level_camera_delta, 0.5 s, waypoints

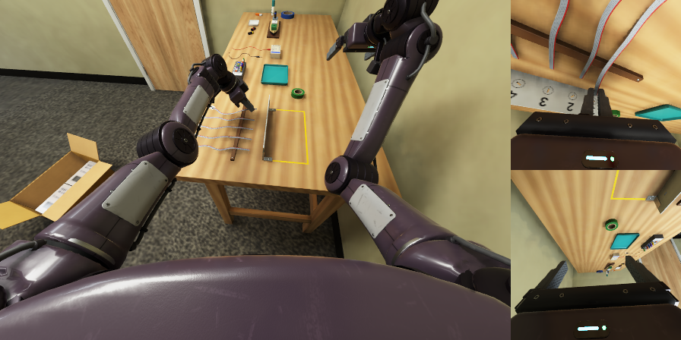R 291 245 590, -1 71 71, -100 0 -1, 110. L -19 452 614, 56 82 13, -25 1 97, 7. Camera 500, 0 83 55, 100 0 0

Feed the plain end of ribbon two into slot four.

R501508501500500500500 L500508500499500500501
